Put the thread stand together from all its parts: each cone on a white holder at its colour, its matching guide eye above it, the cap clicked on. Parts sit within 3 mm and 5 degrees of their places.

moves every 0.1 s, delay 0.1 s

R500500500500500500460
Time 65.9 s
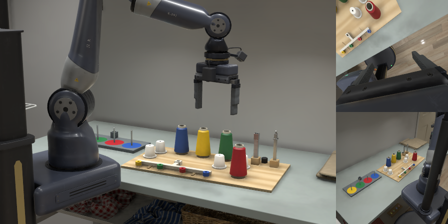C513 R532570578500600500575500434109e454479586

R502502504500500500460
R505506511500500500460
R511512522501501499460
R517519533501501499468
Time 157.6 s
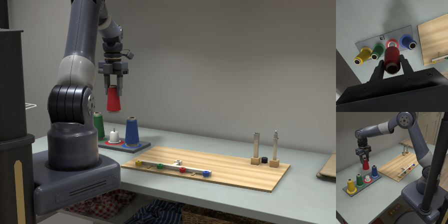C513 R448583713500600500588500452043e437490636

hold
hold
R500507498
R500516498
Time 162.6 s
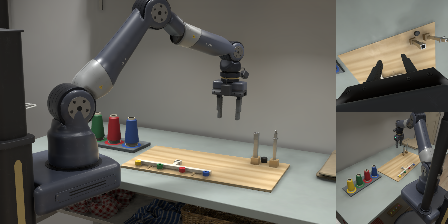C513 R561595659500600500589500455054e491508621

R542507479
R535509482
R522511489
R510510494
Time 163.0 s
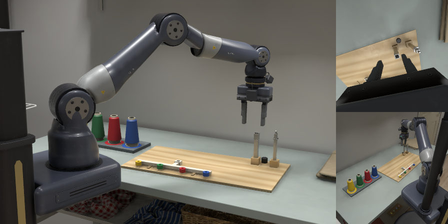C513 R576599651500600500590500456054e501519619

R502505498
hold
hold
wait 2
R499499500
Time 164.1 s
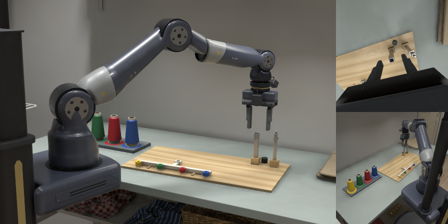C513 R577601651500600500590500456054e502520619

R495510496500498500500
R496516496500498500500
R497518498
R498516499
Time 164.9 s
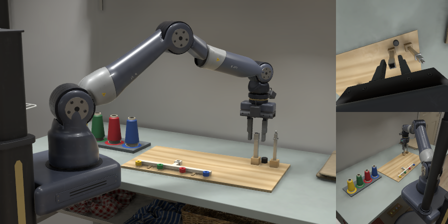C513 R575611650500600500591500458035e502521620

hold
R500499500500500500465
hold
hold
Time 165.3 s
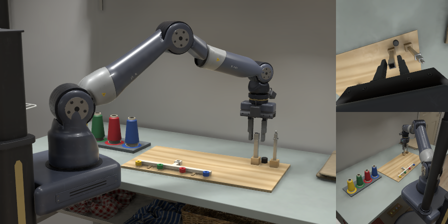C513 R576611650500600499591500458022e503522620

hold
hold
hold
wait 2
R499491499
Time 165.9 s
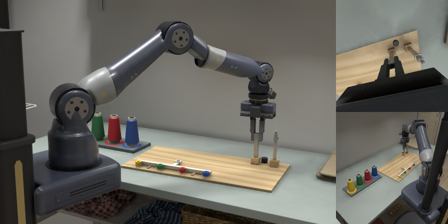C513 R576611650500600499591500458016e503522620

R498482500
R496475501
R491473504
R477473513
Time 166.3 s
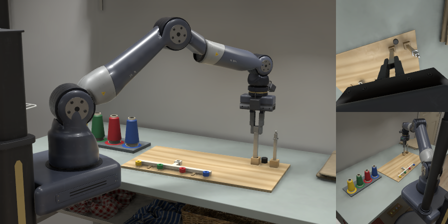C513 R574601651500600500591499458016e500517619

R463477522
R456484526500501500500
R453490528
R451493529
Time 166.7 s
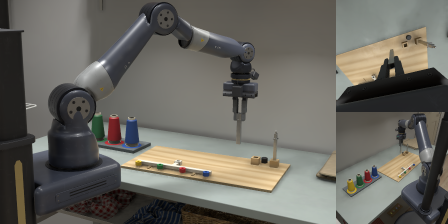C513 R556594662501600500590499457016e488505622

R452494528
R452495528500501500500
R452495528
R453495528501501501500
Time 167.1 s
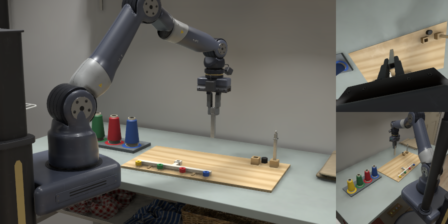C513 R532592677501600499590499456016e475498626

R453496528501501501500
R452496528
R452495528500501500500
R452495528
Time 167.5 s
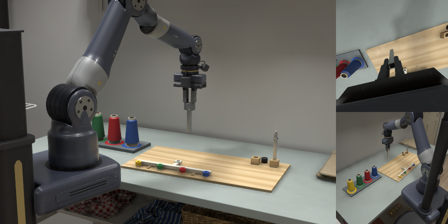C513 R514591688501600500589499455016e465494630

R452495528
R453496528
R453496528500501500500
R453495528
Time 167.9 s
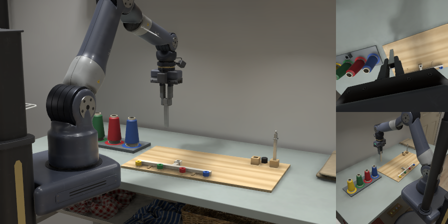C513 R493589701501600499589499454016e456493634

R452495528
R452496528501501501500
R452496529
R453497528
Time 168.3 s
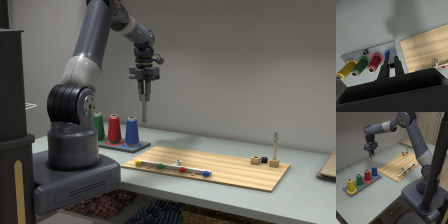C513 R472588713500600500588500453016e447494640

R453499528
R454505527500501500500
R456511526
R465521521
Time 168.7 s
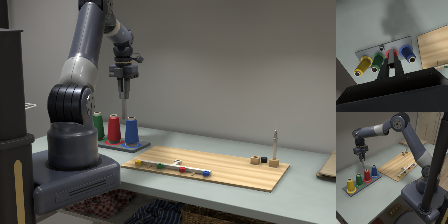C513 R452590726501600499588499452016e439500648

R477526514
R489523506
R496515501
R500507499
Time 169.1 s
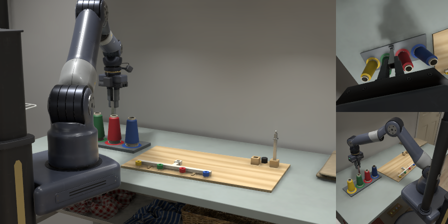C513 R445600730500600500588500452016e437505654

hold
hold
R500499499
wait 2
R501499498
hold
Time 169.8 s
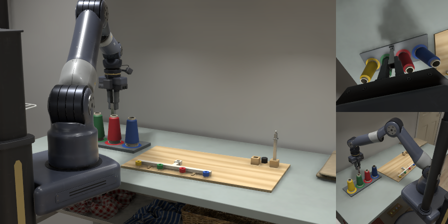C513 R445601730500600500588500452016e437505654

hold
hold
R501500499502500499500
R502502499504500497500
R502503499504500496500
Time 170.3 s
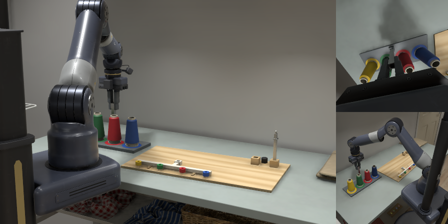C513 R445601730501600502588500452016e436504653

R501503499
R500503499
R500504499
R500504499
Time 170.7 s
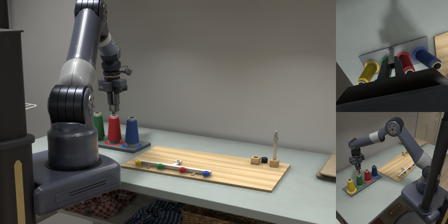C513 R446603730504600504588498452016e436504653

R500505499
R500507499
R500499499
hold
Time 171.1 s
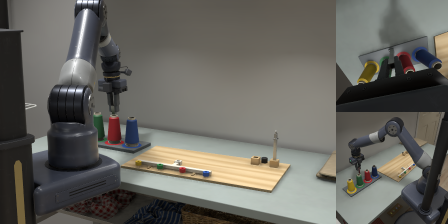C513 R446603730505600504588498452016e436504653

hold
hold
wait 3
R500501499
R499502498
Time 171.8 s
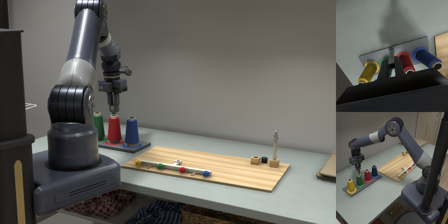C513 R446603730504600504588498452016e436504653

R499504498
R499507499
R500509499
R500499499
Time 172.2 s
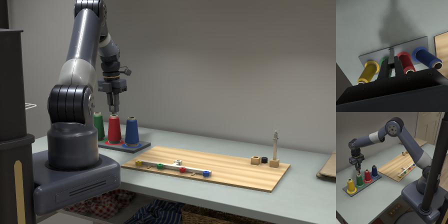C513 R445603730505600504588498452016e436504653

hold
hold
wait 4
R500498498
R500497498
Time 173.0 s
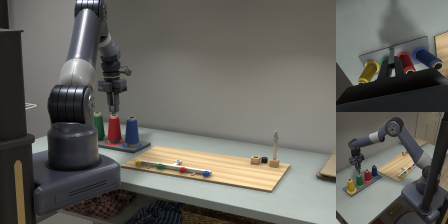C513 R445603730504600504588498452016e436504653

hold
R500500499
R500502499
R500504499
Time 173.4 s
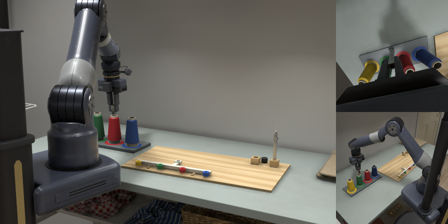C513 R445603730504600504588498452016e436504653

R500505499
R500507499
R500499499
hold
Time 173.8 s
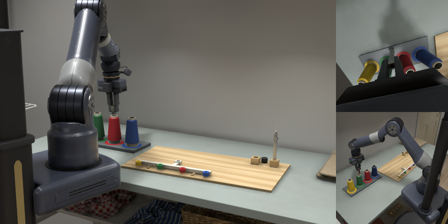C513 R445603730505600504588498452016e436504653

hold
hold
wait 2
R500496499
R500493499
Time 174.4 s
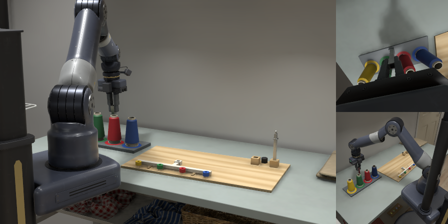C513 R445603730504600504588498452016e436504653

R500491499
R500492499
R500495499
hold
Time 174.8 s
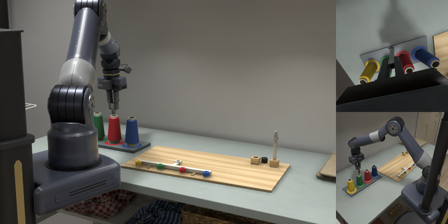C513 R445600730504600504588498452016e436503652

hold
R500499498499500501500
R499500498498500503500
R499502498498500504500
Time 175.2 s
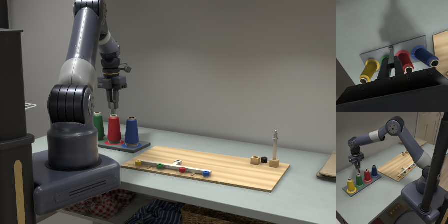C513 R445600730502600503588499452016e436503653

R499503498
R500503499
R500503499
R501504499
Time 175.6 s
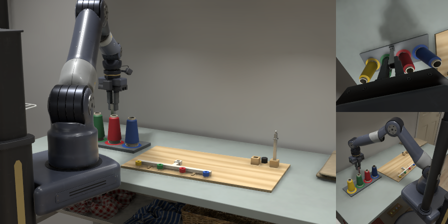C513 R445602730500600502588501452016e437504653

R500504498
R500504498
R500504499
R500505499
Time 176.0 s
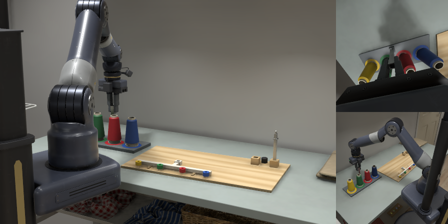C513 R445604730501600502588501452016e437505654

R500506498
R500505498
R500504498
R500504498
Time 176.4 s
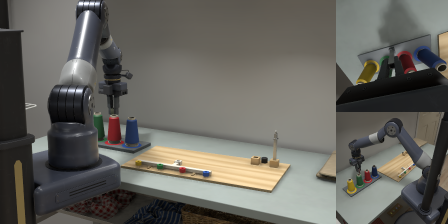C513 R445607730501600502588501452016e437506655

R499504498
R499503498
hold
hold
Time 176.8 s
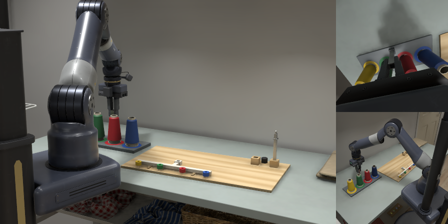C513 R445608730501600503588500452016e437506655

hold
R500500498499500500515
hold
hold
hold
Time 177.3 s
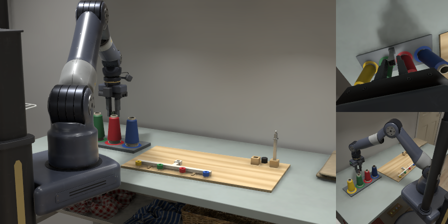C513 R445608729501600502588500452031e437506656

hold
hold
R500489499
R501479498
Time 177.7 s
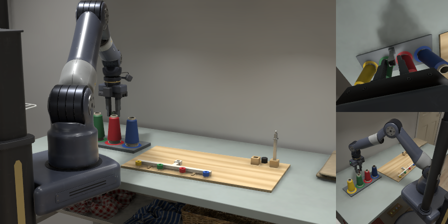C513 R445607730501600502588500452031e437506655

R507472494
R516471490501500500500
R529476482
R540484475501500499500
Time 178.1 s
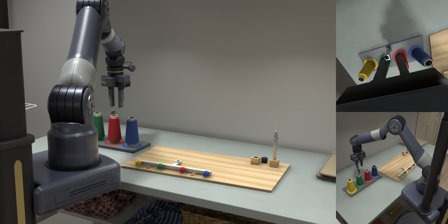C513 R454595724501600503588500452031e439500648

R545491471502500499500
R546494471
R547497471501499499500
R547499471501499499500
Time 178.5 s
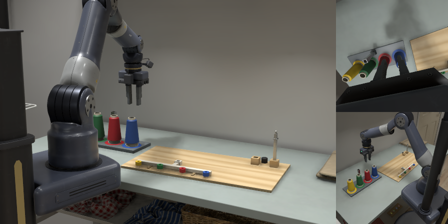C513 R472593713502600505588501453031e447494640

R547498471502500499500
R547498471502500499500
R547498471501499498500
R546499471501499498500
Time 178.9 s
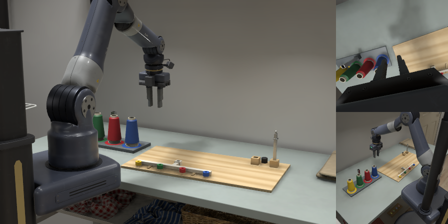C513 R495592700504600508589500454031e455492632

R546499471501500499500
R547498471502500499500
R546498472
R546499471501500499500
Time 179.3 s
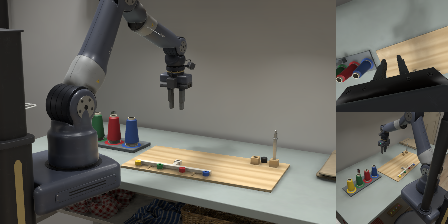C513 R516592687505599510589501454031e463492627

R546499471501499499500
R546498472502499499500
R547498472502500498500
R546499472
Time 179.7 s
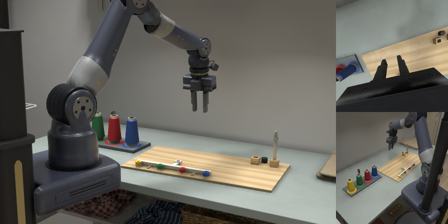C513 R536592675506599513589500455031e472494622

R546499471501500499500
R547499471502499499500
R546498472
R546498472501500499500
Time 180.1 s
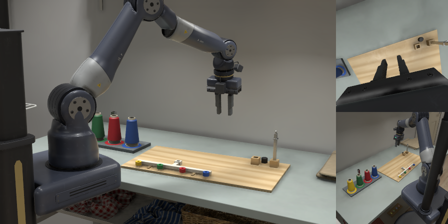C513 R554591664506599514590501456031e483499618

R547499471502500498500
R546500471
R546500471502500499500
R545502473502500499500
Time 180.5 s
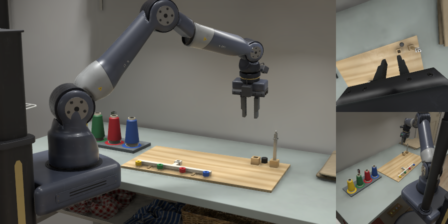C513 R575591652508598517590501456031e495508613

R540506476
R533510480501499499500
R520511487
R509509493
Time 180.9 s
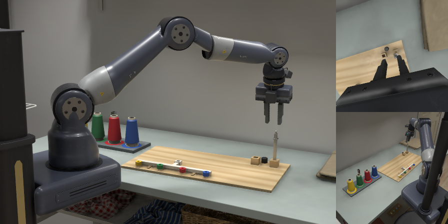C513 R590595643508598519590501457031e505520610

R502504498
R500501499
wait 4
R498499500
hold
